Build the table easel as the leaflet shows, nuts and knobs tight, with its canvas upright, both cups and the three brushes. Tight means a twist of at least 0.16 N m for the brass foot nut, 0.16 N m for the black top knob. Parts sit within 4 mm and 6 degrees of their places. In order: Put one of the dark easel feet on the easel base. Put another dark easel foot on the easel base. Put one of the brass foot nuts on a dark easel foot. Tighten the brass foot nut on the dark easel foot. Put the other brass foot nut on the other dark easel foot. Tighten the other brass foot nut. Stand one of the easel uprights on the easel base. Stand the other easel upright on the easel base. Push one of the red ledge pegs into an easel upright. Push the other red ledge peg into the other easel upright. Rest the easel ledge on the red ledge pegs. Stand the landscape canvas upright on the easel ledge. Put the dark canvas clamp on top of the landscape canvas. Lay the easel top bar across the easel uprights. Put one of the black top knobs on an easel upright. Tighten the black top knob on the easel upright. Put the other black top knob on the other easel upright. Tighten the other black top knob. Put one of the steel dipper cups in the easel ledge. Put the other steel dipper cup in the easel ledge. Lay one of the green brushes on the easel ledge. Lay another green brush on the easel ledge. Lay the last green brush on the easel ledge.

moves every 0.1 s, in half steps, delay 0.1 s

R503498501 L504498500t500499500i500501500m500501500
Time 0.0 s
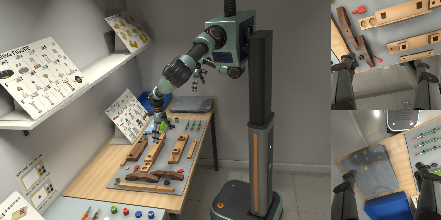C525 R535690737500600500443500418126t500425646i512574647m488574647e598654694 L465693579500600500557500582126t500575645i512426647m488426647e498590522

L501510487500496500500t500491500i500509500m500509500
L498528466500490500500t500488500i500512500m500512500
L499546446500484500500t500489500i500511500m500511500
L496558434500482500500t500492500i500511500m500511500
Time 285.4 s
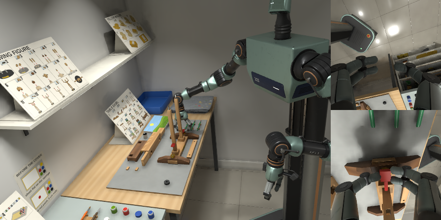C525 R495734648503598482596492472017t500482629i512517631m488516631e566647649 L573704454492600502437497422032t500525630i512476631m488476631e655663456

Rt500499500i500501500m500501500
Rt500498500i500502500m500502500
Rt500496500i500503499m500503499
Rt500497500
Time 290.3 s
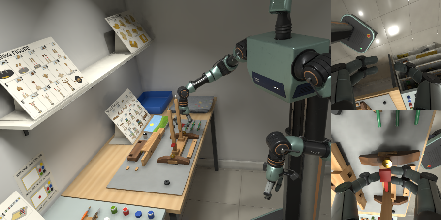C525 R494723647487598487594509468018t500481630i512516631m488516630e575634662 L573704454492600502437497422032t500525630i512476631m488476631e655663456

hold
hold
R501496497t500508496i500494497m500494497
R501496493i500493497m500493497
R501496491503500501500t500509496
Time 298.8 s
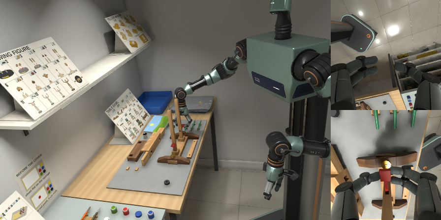C525 R494724647494599490595503468017t500481630i512516631m488516631e572639658 L573704454492600502437497422032t500525630i512476631m488476631e655663456

R507536506502500510500
R503534501501500508500
R500526496501500506500
R500518496
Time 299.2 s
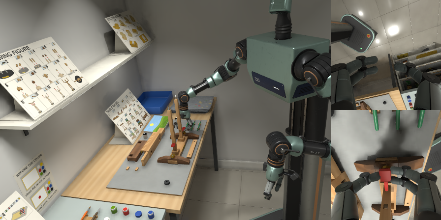C525 R495731648488599491594509468017t500481630i512516631m488516631e575642656 L573704454492600502437497422032t500525630i512476631m488476631e655663456

R501510497
Rt500504498i500496499m500496499
Rt500501499i500499499m500499499
Rt500499500i500501500m500501500
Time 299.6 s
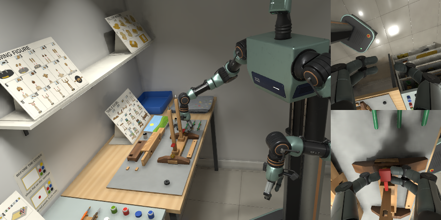C525 R494734648487599491594510469018t500481630i512516631m488516631e575644655 L573704454492600502437497422032t500525630i512476631m488476631e655663456

Rt500498500i500502500m500502500
Rt500497500i500503500m500503500
Rt500497500i500503500m500503500
Ri500503500
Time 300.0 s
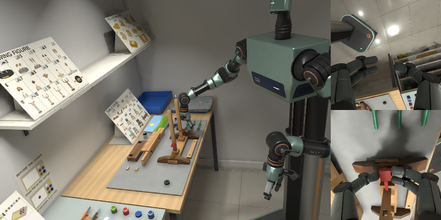C525 R494734648487599491594510469024t500478630i512519631m488519631e575644655 L573704454492600502437497422032t500525630i512476631m488476631e655663456

Rt500500499
hold
R501500497501500493500
R499500498503498486500
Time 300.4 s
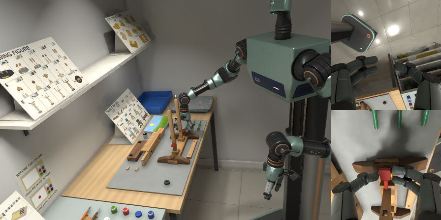C525 R494734648487599492594509469026t500478629i512521631m488520631e575644655 L573704454492600502437497422032t500525630i512476631m488476631e655663456

R498500496502498484500
R498502496502498484500
hold
R501498497500500496500
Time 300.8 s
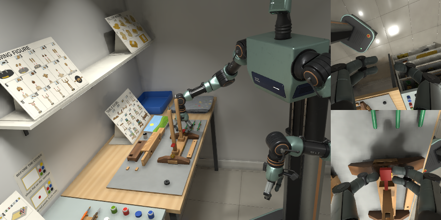C525 R494734647499600492595499470026t500478629i512521631m488520631e570648650 L573704454492600502437497422032t500525630i512476631m488476631e655663456

hold
hold
hold
Rt500506500i500494499m500494499
hold
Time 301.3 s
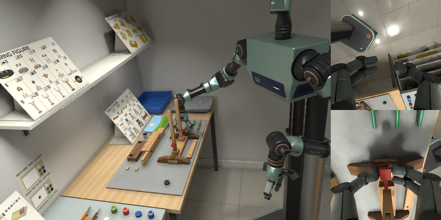C525 R494734647500600492595498470026t500478629i512521631m488520631e569649649 L573704454492600502437497422032t500525630i512476631m488476631e655663456

hold
Rt500500499i500500499m500499500
Rt500502498i500499499m500498498
Rt500504497i500497499m500496498
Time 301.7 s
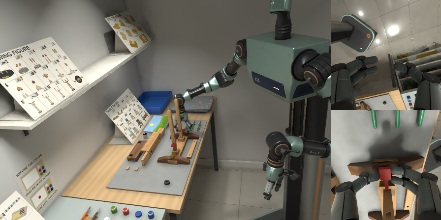C525 R494734647500600492595498470020t500480630i512517631m488517631e569649648 L573704454492600502437497422032t500525630i512476631m488476631e655663456

Ri500496499
Rt500505498i500497499
Rt500506498i500497499m500495498
hold
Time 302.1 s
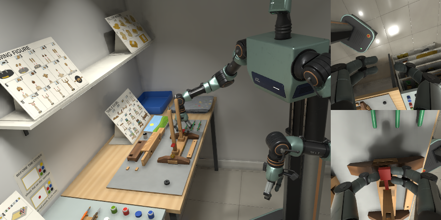C525 R494734647500600492595498470019t500480629i512516630m488517631e569649648 L573704454492600502437497422032t500525630i512476631m488476631e655663456

hold
R505486502
R505474502
R505464502501500502500t500506497i500496499m500495498
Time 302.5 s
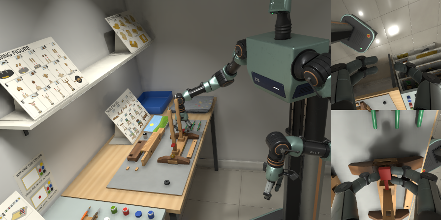C525 R494732647500600493595498470017t500482630i512516630m488516630e570647650 L573704454492600502437497422032t500525630i512476631m488476631e655663456

R503460503
R503460501
R502464499i500496498
R502478499
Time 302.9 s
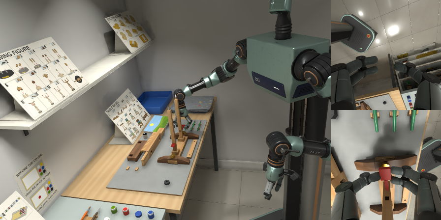C525 R494725648499600493595499470017t500482629i512516631m488516630e571643655 L573704454492600502437497422032t500525630i512476631m488476631e655663456

hold
R502496499
hold
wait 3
R501498497499502507500
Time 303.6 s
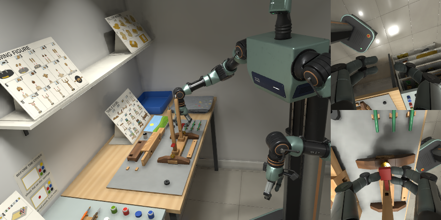C525 R494723648499600493595499470017t500482629i512516631m488516630e571641656 L573704454492600502437497422032t500525630i512476631m488476631e655663456

R500496496498504516500
R501494493498506520500
R501494493495506519500
R502496495497504512500
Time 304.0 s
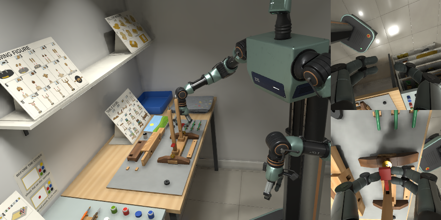C525 R494723647490599492594507467017t500482629i512516631m488516630e574637660 L573704454492600502437497422032t500525630i512476631m488476631e655663456

hold
hold
hold
hold
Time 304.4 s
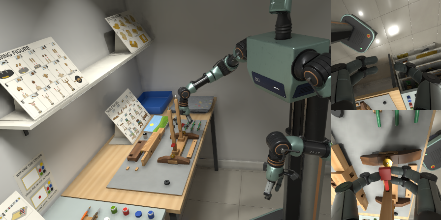C525 R494723646484598491593512465017t500482629i512516631m488516630e576635662 L573704454492600502437497422032t500525630i512476631m488476631e655663456

hold
hold
R501496497t500507496i500494497m500494497
R501494493t500508496i500493497m500493497
R500494489
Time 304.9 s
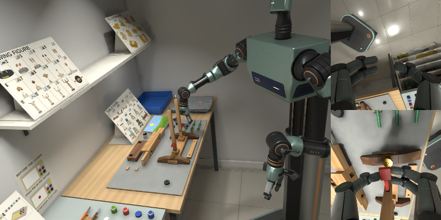C525 R494723646484598491593511465017t500482629i512516630m488516630e575635662 L573704454492600502437497422032t500525630i512476631m488476631e655663456

R501496493
R502498495t500508496
R501498497
R500498496
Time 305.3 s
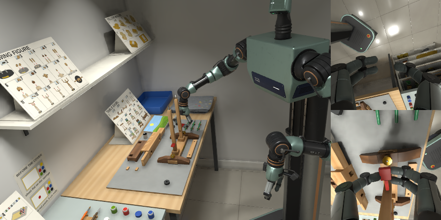C525 R493722645485598491593511465016t500482629i512516630m488516630e575635662 L573704454492600502437497422032t500525630i512476631m488476631e655663456

hold
R500498496
R501496491
R499496487
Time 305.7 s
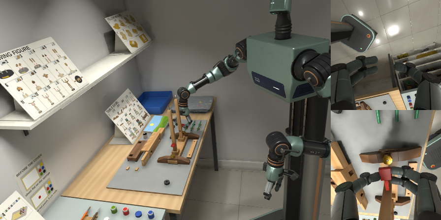C525 R493722644485598491593511465016t500482629i512516630m488516630e575636661 L573704454492600502437497422032t500525630i512476631m488476631e655663456

R498498486
R502498499
Ri500492497m500496499
hold
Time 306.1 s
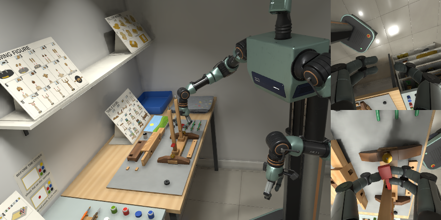C525 R493722643484598491593512465014t500483628i512516631m488513629e575637660 L573704454492600502437497422032t500525630i512476631m488476631e655663456

hold
hold
hold
hold
Rt500507497i500491495
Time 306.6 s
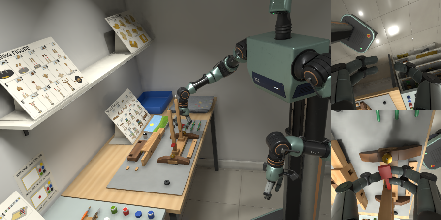C525 R493722643485598491593511465014t500484628i512516631m488513630e575636661 L573704454492600502437497422032t500525630i512476631m488476631e655663456

hold
R502498495t500506498i500492496m500497499
R501498493t500504498i500493496m500498499
R499498494
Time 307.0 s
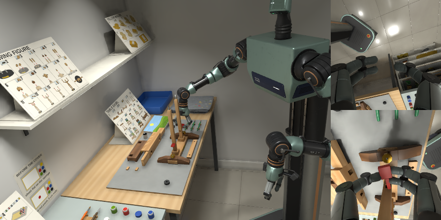C525 R493723643485598491593511465014t500483629i512516631m488513630e575637660 L573704454492600502437497422032t500525630i512476631m488476631e655663456

R499496494t500505498i500494497
R499496492t500506497i500493497
R498496490501498502500t500507497m500497500
R499496487t500508496i500492496m500497499
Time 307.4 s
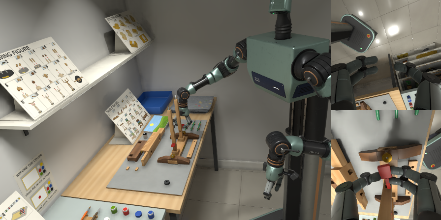C525 R493723643485598491593511465014t500483629i512516630m488513630e575637660 L573704454492600502437497422032t500525630i512476631m488476631e655663456

R504496498500500500500
R504498505t500508496i500491496m500495498
hold
hold
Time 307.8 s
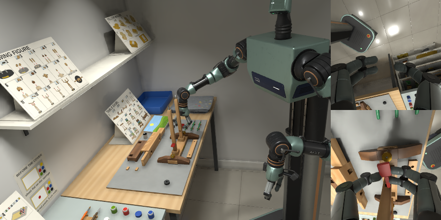C525 R493722642485598491593511466014t500483629i512516630m488513630e575637660 L573704454492600502437497422032t500525630i512476631m488476631e655663456

hold
hold
Rt500505498i500493497m500498499
hold
hold
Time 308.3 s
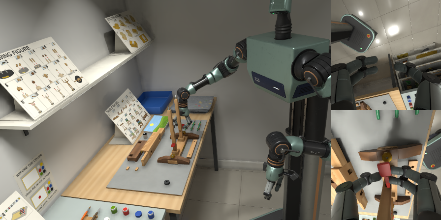C525 R493722642485598491593511466014t500483629i512516630m488513630e575637660 L573704454492600502437497422032t500525630i512476631m488476631e655663456

Rt500506497
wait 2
R504496505t500505498m500498499
R505496511i500494497m500499499
Rt500504498
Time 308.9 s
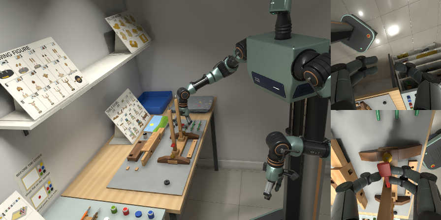C525 R493722643485598491593512466014t500483630i512516630m488513630e575636661 L573704454492600502437497422032t500525630i512476631m488476631e655663456

hold
Ri500494498m500499500
hold
hold
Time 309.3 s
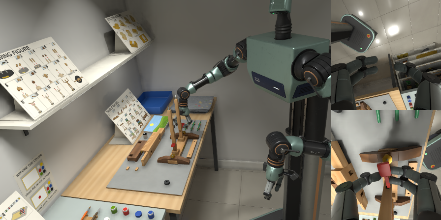C525 R493722644485598491593511466015t500483629i512516631m488513631e575636661 L573704454492600502437497422032t500525630i512476631m488476631e655663456

hold
hold
R503514503502506495500
R504530505502512490500
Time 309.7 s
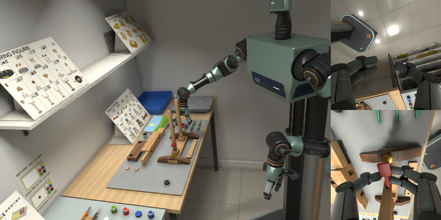C525 R493723644485598491593511465015t500483629i512516631m488513631e575636661 L573704454492600502437497422032t500525630i512476631m488476631e655663456

R502540504502514488500
R501540502502514490500
R501534497
R502524495
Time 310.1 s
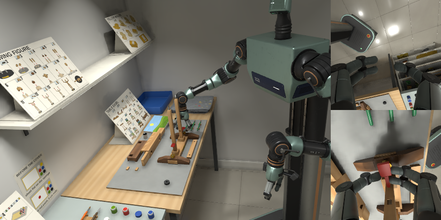C525 R493732645492599494590504456015t500483629i512516631m488513631e573647652 L573704454492600502437497422032t500525630i512476631m488476631e655663456

R502512495502500499500
R502502499t500503499i500496498
Rt500501500i500499500m500499500
Rt500499500i500501501m500501500
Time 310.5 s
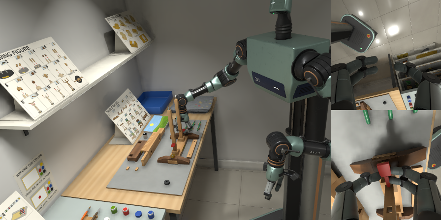C525 R493734644492600494590504457015t500482630i512516630m488513631e572648650 L573704454492600502437497422032t500525630i512476631m488476631e655663456

Rt500498500i500502501m500503500
Rt500497500i500504501m500504500
Rt500496500i500505501m500505500
Ri500506501
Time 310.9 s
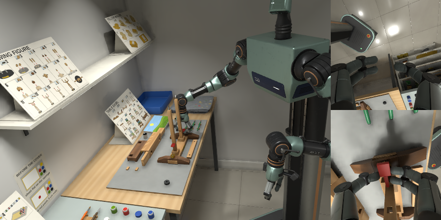C525 R493734644493600494590504457020t500479630i512517630m488516631e572648650 L573704454492600502437497422032t500525630i512476631m488476631e655663456

Rt500499499
Ri500502500m500503500
hold
Ri500499500
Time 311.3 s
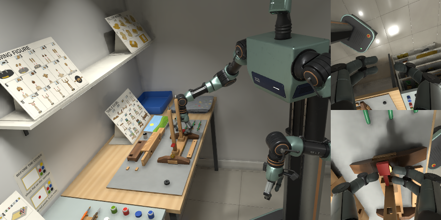C525 R493734644493600494590504456026t500478629i512522631m488520631e572648650 L573704454492600502437497422032t500525630i512476631m488476631e655664456

R503498503499494498500
R505498507498490496500i500499500
R503500507498488496500
R504500509500486496500
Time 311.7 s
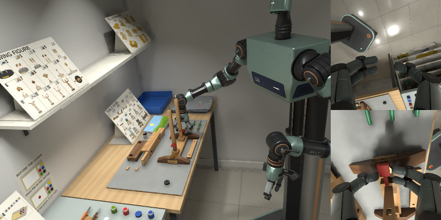C525 R494734645495600493592502461026t500478629i512521631m488521631e572648650 L573704454492600502437497422032t500525630i512476631m488476631e655663456

R506500508499486494500
R506498508499488494500
R503498503501492497500
hold
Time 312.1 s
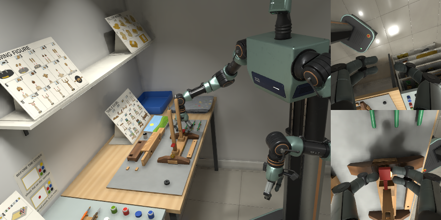C525 R494734647499600493595499470026t500478629i512521631m488521631e569648649 L573704454492600502437497422032t500525630i512476631m488476631e655663456

R502498499500500500500
hold
Rt500505501i500495500m500495500
hold
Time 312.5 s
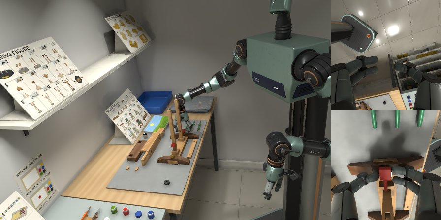C525 R494734647499600493595498470024t500479629i512520631m488520631e569649649 L573704454492600502437497422032t500525630i512476631m488476631e655663456

Ri500495500m500495500
Rt500499500i500494500m500494500
Rt500501498i500499499m500499499
Rt500503497i500498498m500497498
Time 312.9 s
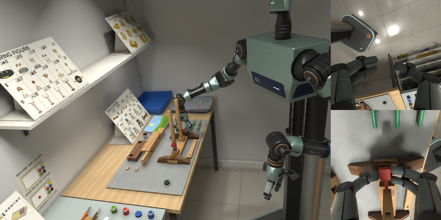C525 R494734647499600493595498470019t500480630i512516632m488516632e569648649 L573704454492600502437497422032t500525630i512476631m488476631e655663456

Rt500506496i500498497m500497497
Rt500506497i500497498
Ri500496499m500495498
Rt500506498
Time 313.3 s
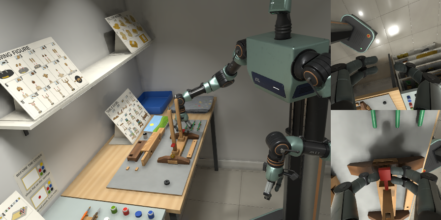C525 R494734647499600493595498470019t500480629i512516630m488517631e569649649 L573704454492600502437497422032t500525630i512476631m488476631e655663456

hold
hold
R503486501
R503474503
R504464505
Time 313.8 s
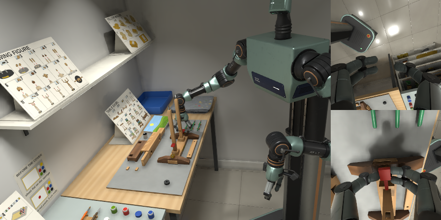C525 R494734647499600493595498470018t500480630i512516631m488516631e569648649 L573704454492600502437497422032t500525630i512476631m488476631e655663456

R505460502
R503460501
R503464501
R502476499
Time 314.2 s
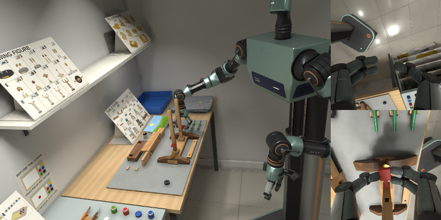C525 R494725648499600493595499470017t500481630i512516631m488516631e571642655 L573704454492600502437497422032t500525630i512476631m488476631e655663456

hold
hold
hold
hold
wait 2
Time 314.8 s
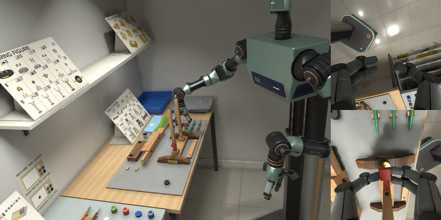C525 R494723648499600493595498470017t500481630i512516631m488516631e571641656 L573704454492600502437497422032t500525630i512476631m488476631e655663456

R502498499499502509500
R503496497498504516500
R504496494496504521500
R504494494496504521500
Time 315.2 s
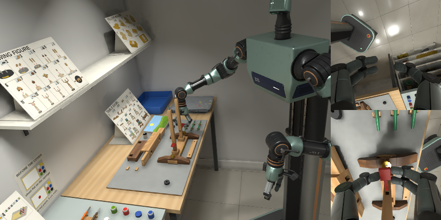C525 R494723647492599492595505468017t500481630i512516631m488516631e573639658 L573704454492600502437497422032t500525630i512476631m488476631e655663456

R502496495497504514500
hold
hold
hold
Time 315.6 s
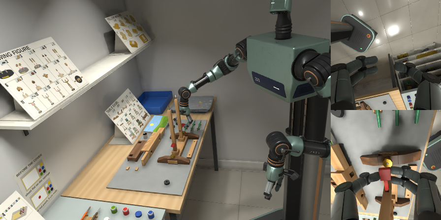C525 R494723646483598491593512466017t500481630i512516631m488516631e576634662 L573704454492600502437497422032t500525630i512476631m488476631e655663456

hold
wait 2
Rt500508497i500493497m500493497
R499496494t500509496m500492496
R497496493
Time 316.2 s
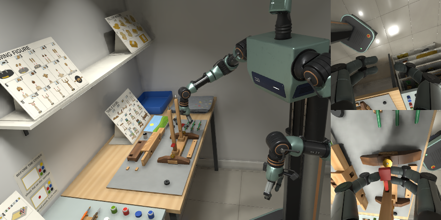C525 R494723646484598491593512466017t500481630i512515631m488516631e576634662 L573704454492600502437497422032t500525630i512476631m488476631e655663456

R498496494500498500500
R500498496t500507496i500494497m500493497
Rt500506498i500495498m500495498
R503498497
